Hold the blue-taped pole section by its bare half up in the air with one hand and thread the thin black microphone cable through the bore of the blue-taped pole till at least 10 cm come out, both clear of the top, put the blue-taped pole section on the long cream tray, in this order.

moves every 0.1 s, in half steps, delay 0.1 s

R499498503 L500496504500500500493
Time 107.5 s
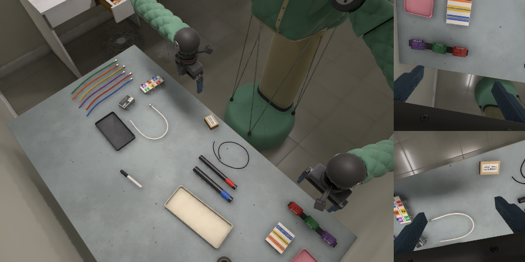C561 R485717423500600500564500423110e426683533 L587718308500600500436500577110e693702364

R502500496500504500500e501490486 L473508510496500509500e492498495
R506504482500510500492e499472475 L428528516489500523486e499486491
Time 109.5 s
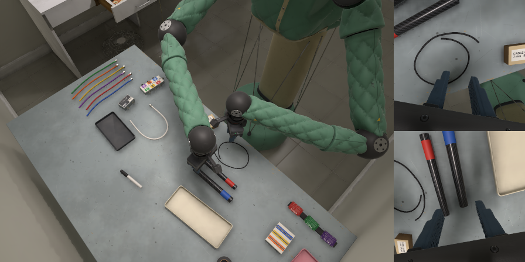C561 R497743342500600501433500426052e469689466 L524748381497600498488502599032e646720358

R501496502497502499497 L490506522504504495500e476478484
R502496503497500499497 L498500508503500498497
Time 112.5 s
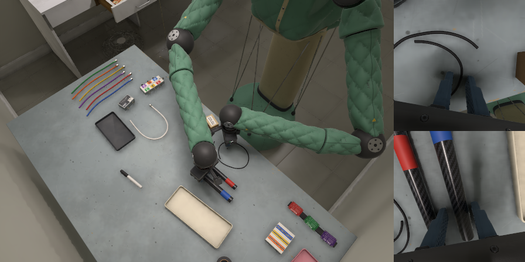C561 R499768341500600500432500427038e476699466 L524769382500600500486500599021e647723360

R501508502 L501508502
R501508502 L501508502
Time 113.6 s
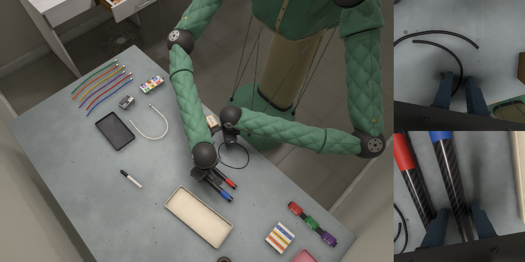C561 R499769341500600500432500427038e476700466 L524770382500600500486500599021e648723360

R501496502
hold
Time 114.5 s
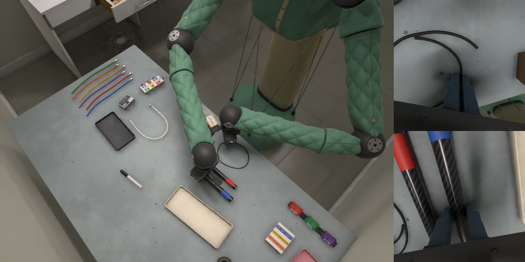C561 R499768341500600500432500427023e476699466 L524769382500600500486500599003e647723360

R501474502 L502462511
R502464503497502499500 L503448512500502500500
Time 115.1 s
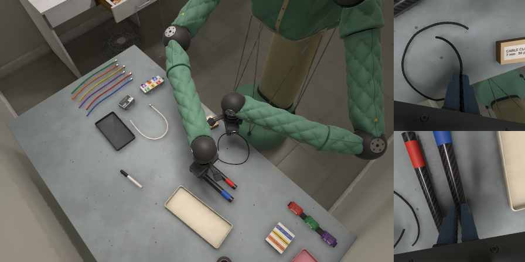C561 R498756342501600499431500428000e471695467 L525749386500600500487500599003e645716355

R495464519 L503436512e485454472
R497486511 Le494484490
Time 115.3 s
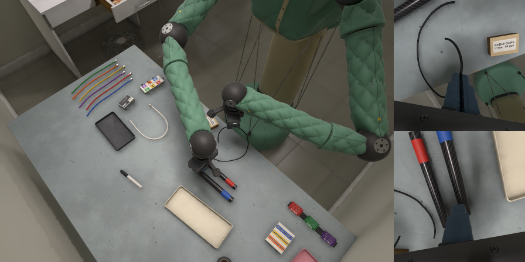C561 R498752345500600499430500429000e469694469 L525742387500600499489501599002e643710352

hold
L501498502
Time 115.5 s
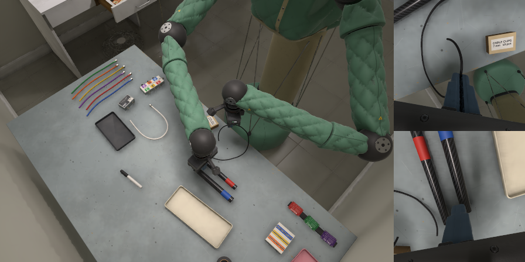C561 R498752345500600499430500429000e469694469 L525742387501600500488500599002e643710352

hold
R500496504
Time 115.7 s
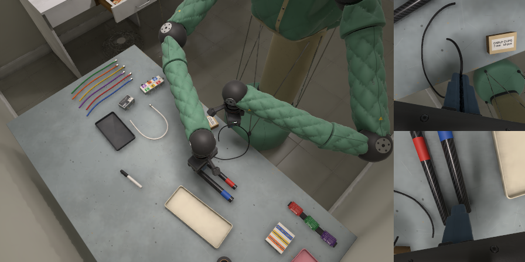C561 R498752345500600499430500429000e469694469 L525742387501600500489500599002e643710352

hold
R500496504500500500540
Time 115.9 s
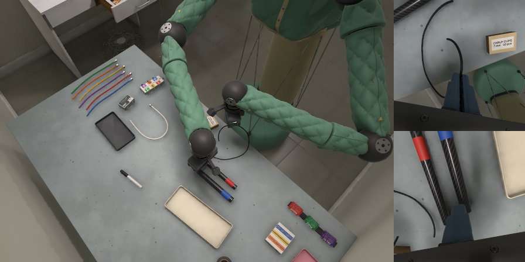C561 R498752345500600499430500429000e468694469 L525742387501600500489500599002e643710352

R501500502500500500540
R503506501500500500540
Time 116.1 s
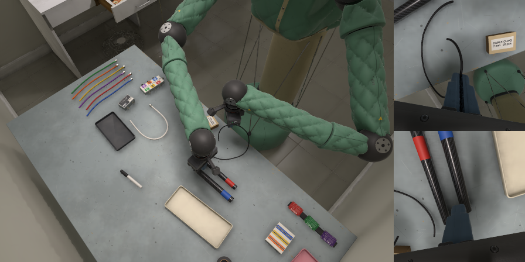C561 R498752345500600499430500429010e469694469 L525742387501600500489500599002e643710352

R503516498500498500532
R504526495 L499496503
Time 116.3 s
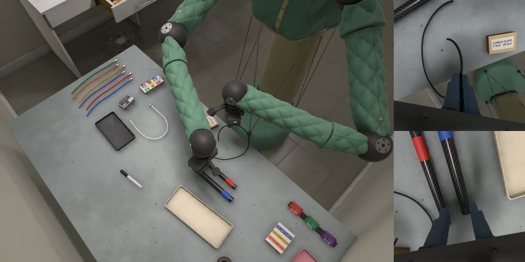C561 R498754344500600500430500428042e470694469 L525742387501600500489500599002e643710352

R506538494500498500500
R506550491501496502496
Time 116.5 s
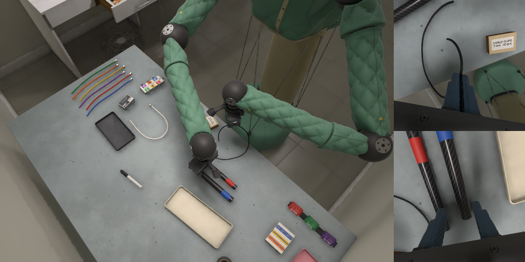C561 R498759343501600500431500428042e471696468 L525741387501600500489500599002e643710352

R506550494
R503542498498500501496
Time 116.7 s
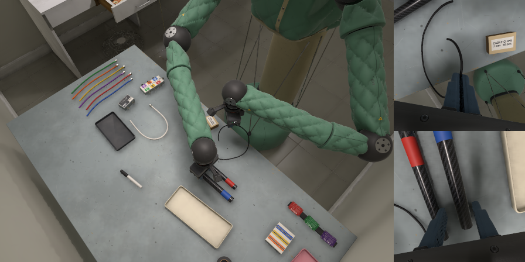C561 R499765342500600501432500427038e474698466 L525741387501600500489500599002e643710352

R499528503
R500516504
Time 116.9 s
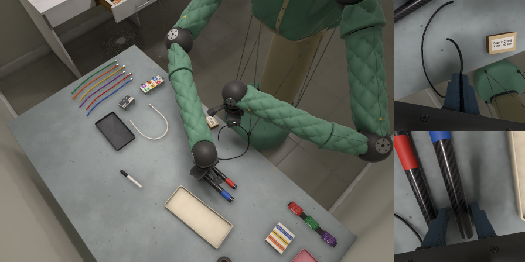C561 R499769342500600500431500427037e475699466 L525741387501600500489500599002e643710352

R500506504
hold
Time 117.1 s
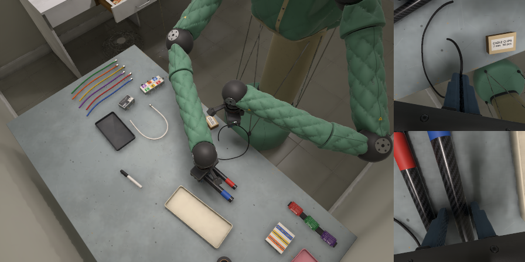C561 R499770342500600500431500427037e475700467 L525741387501600500489500599002e643710352

R501496502500500500463
R501496502
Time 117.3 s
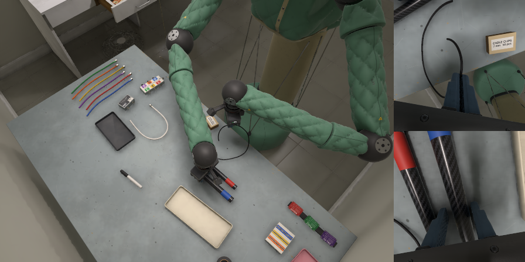C561 R499770342500600500431500427024e475700466 L525741387501600500489500599002e643710352

hold
hold
hold
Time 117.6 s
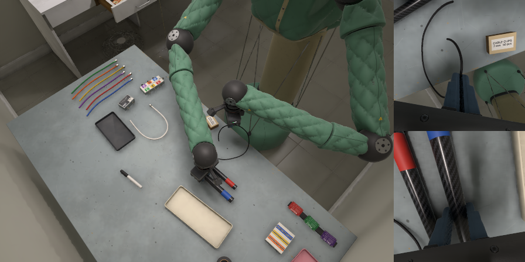C561 R499770342500600500431500427023e475700466 L525741387501600500489500599002e643710352

hold
R499492503 L500492504
R499486503 L500484504
R502476503 L501472506500502500500e494476487
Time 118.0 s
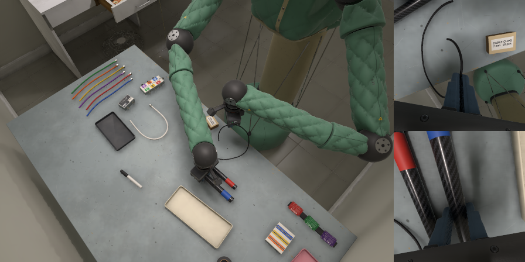C561 R499769342500600500431500427023e475699466 L525741387501600500489500599002e643710351

R502468503 L502460508500504500500e492458479
R500456504499502498500 L501448506e488450477
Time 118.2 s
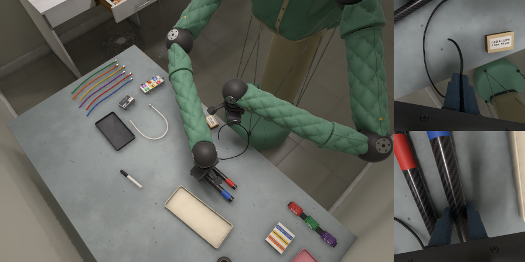C561 R499767342500600500431500427023e474698466 L525738388500600500490500599002e642705349

R499448506 L501442506499504498500e489444474
R494438513499502498500 L501442506e486450478
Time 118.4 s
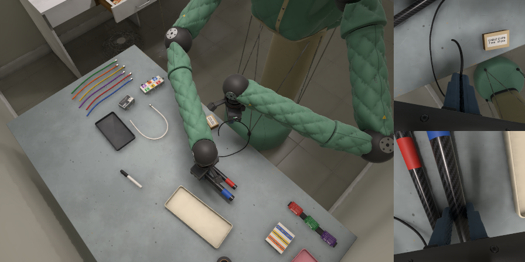C561 R499762342500600500431500428023e472696467 L526732388501600499491501600002e641698346

R490434525499504498500 L500446504500504500500e489456483
R485434540499506498500 L499444503500506500500e491450482
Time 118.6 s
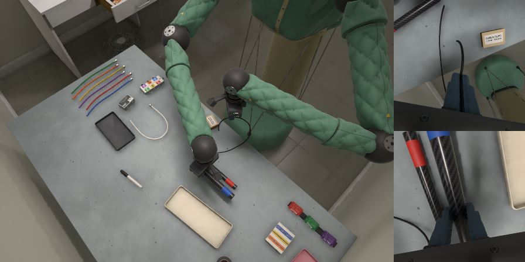C561 R498755344501600499430500429023e468694469 L526726388501600499492501600002e639693344

R481438549498508497500 L499444503e491456485
R477442554498508497500 L499444503500504500500e492458486
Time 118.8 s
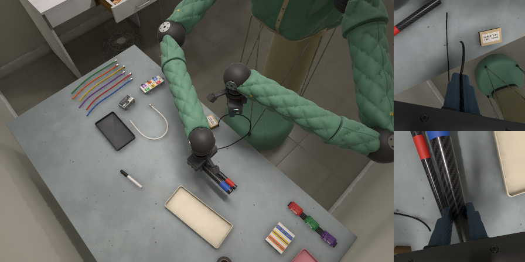C561 R496748348501600498428500430023e463693474 L526720388501600499494501600002e638688342

R475446558499506498500 L498442501499504498500e491452485
R472448562499506498500e462500545 L496440498499504498500e487454487
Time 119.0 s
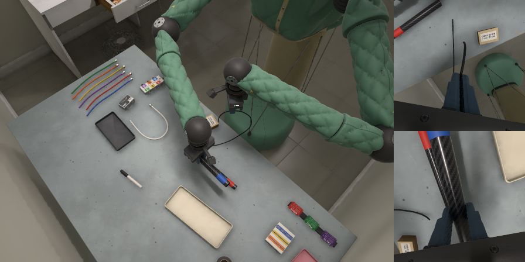C561 R494742354502600497426500432023e457692480 L526714388501600499496501600002e637682340

R475452562498506497500 L493442497502506499500e488454488
R475452562498506497500 L491432494501512497500e483444487
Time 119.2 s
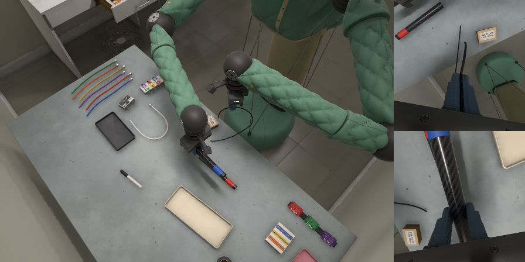C561 R491737361503600496425499434023e452692486 L525708388502600499498501600002e636676339

R474448561498506497500 L489422490498520497500e482434485
R476454560499506498500 L485416488498526497500e478432488
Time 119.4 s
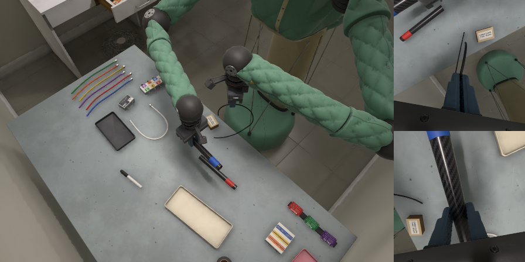C561 R488732367504600495423500436023e447691492 L524700386503600499504501600002e634668337

R477458554499506498500 L482416485498526497500e470446493
R477456554499506498500 L480410482498528497500
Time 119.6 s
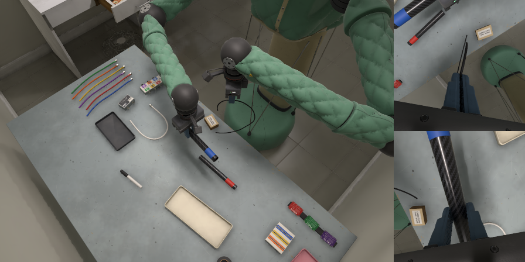C561 R485727374504600494422499438023e443690498 L522691385504600497514502599002e631661337

R475454558499506498500 L477404479498532497500
R474450561498506497500 L476398477497532495500
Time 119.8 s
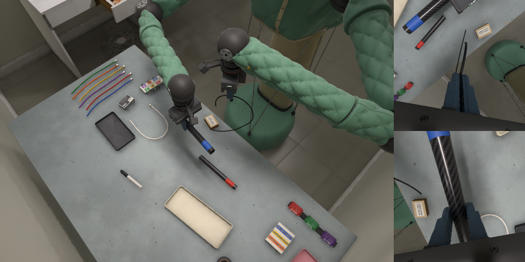C561 R482723379504600493420499440023e440689503 L520681382504600496525502597002e628657336

R475450562498508497500 L476396477497532495500
R473448563499508498500 L475396478497534495500e458450500
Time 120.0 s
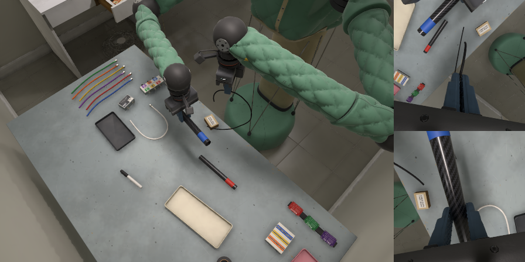C561 R479718386505600492419500442023e436688510 L517670379506600495537503593002e623652336

R474444561499506498500e488490519 L475396478498534497500e464428503
R478444556498506497500e479488539 L476400477498532497500e474412504
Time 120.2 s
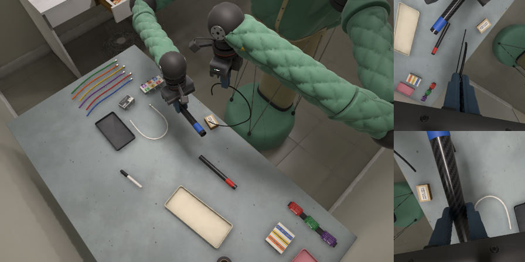C561 R476712393505599491417500444023e433686515 L514659376507600494549502587002e620644336

R480442552496506498500e469454545 L475400475496532498500e477404512
R479432550496506498500e467440542 L474394476495532496500e477400512
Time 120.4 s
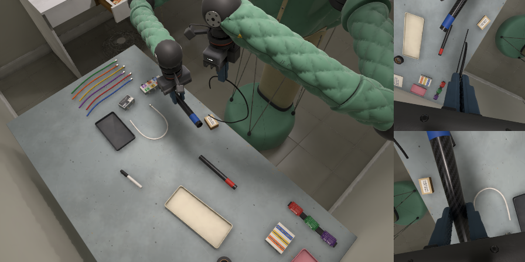C561 R474706398506599490416500446023e429681521 L511648373508599492560502580002e618632337

R483430545498506497500e479456531 L476396477497532495500e478404518
R486430539498506497500 L476402477498532497500e478410521
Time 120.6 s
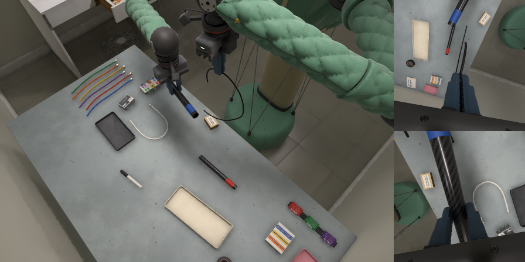C561 R471699404507599489414500448023e427676526 L508637370508599490569502572002e617621339

R489432532499506498500e487466517 L477408479496530498500e479418523
R491438527499506498500e485446518 L481416481496526498500e479428523
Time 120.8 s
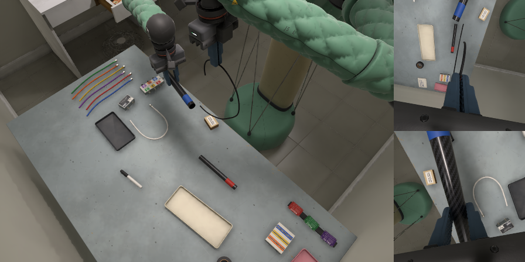C561 R470691407507599488413500450023e425672528 L506626367508599488578501563002e616611342

R493444523499504498500e487446517 L482426485497522499500e476440522
R494452520499504498500 L485438488499518498500e477452519
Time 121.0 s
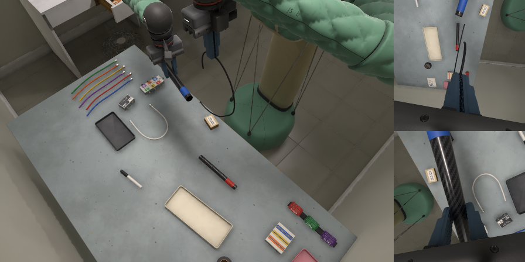C561 R469685410508599487412501452023e423665531 L503618365508599486583501555002e615603344

R496466517499504498500 L489454493499514498500e479466515
R496474512 L491466496497510499500e482472513
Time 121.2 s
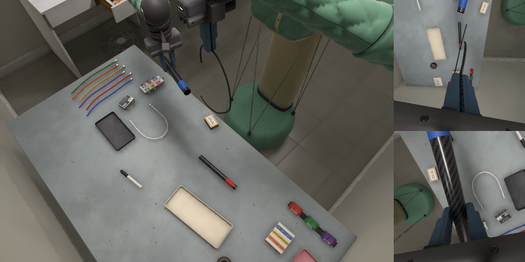C561 R468680412508599487412501453023e423663532 L502612363508599486587500550002e614599346

R499484510 L494478499497506499500e486478511
R500490507 L498486501500504500500e488488507
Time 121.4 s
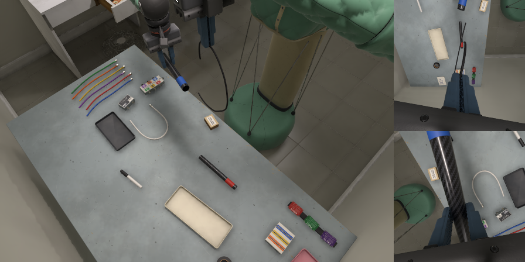C561 R468678412508599487411501454023e422662533 L501609363508599485588500547002e614596347

hold
hold
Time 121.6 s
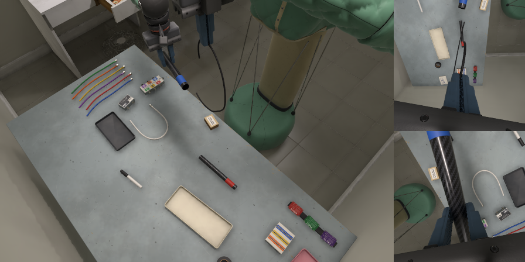C561 R468678413508599487411501454023e422662533 L501608362508599485589500546002e614595348

hold
hold
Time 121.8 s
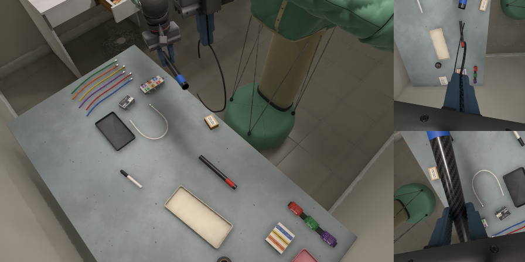C561 R468678413508599487411501454023e422662533 L501608362508599485589500546002e614595348

R500496504
hold
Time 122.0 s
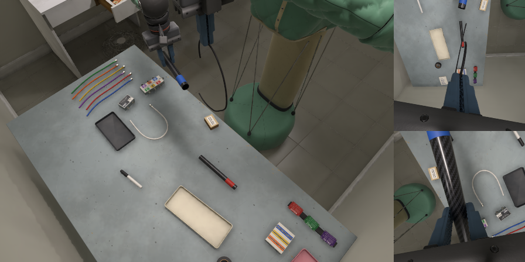C561 R468678413508599487411501454023e422662533 L501608362508599485589500546002e614595348

L500496507
hold
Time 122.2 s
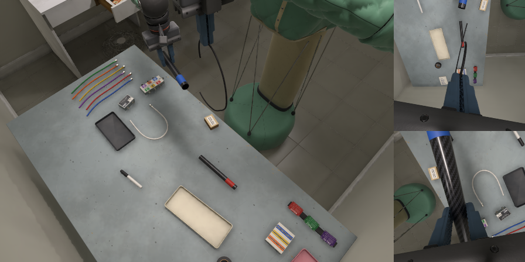C561 R468677413508599487411501454023e422662533 L501608362508599485589500546002e614595348

hold
hold
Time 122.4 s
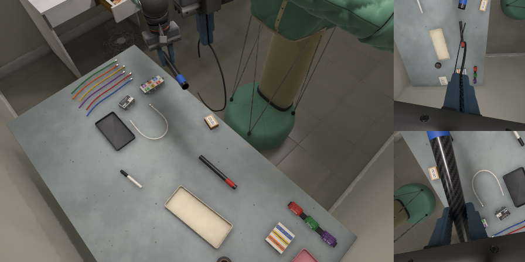C561 R468677413508599487411501454023e422662533 L501608363508599485589500546002e614595348

hold
hold
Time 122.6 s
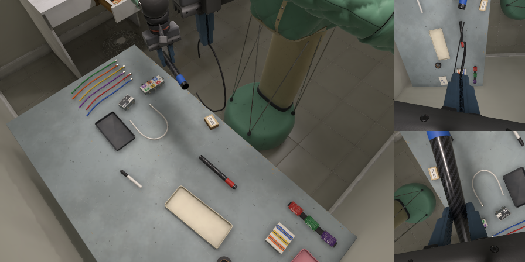C561 R468677413508599487411501454023e422662533 L501608363508599485589500546002e614595348

hold
hold
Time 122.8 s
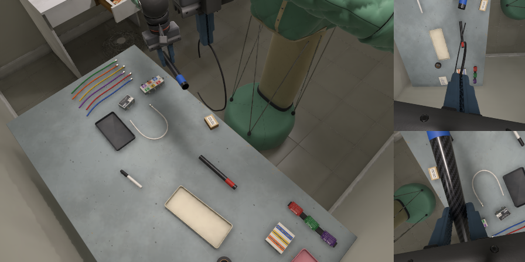C561 R468677413508599487411501454023e422662533 L501608362508599485589500546002e614595348

hold
R510498501
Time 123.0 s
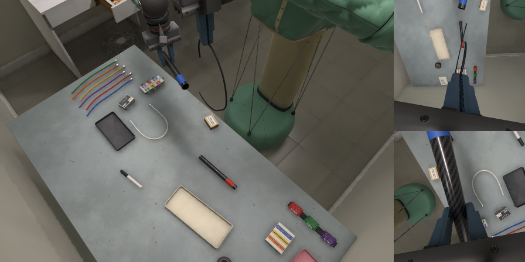C561 R468677413508599487411501454023e422662533 L501608363508599485589500546002e614595348

R521500499
R536504494 L502498503
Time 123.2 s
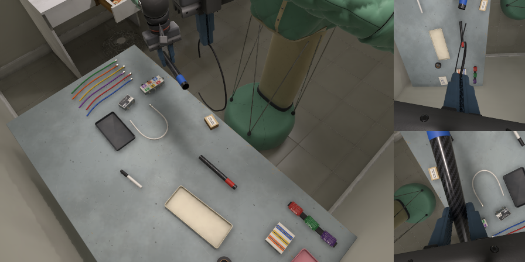C561 R469678413508599487411501454023e423662532 L501608363508599485589500546002e614595348

R546504488
R540500478
